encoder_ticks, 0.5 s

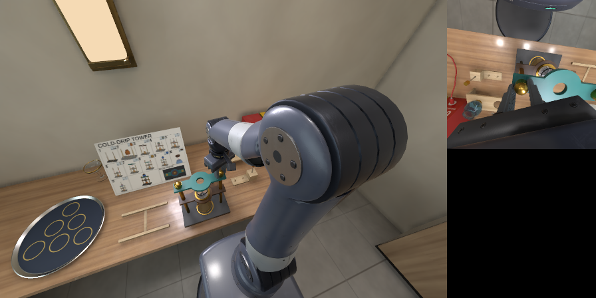R joints -4 10 109 0 60 -21, 373 24 280, 1 0 -100, -42 91 0, 27. Torso joints 536. Base. Camera 17 128 803, 66 -22 -72, -31 -95 0
2000,2164,3291,2051,2733,1811,27,536,0,0,2048

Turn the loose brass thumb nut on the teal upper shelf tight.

2003,2167,3287,2057,2739,2502,14,536,0,0,2048
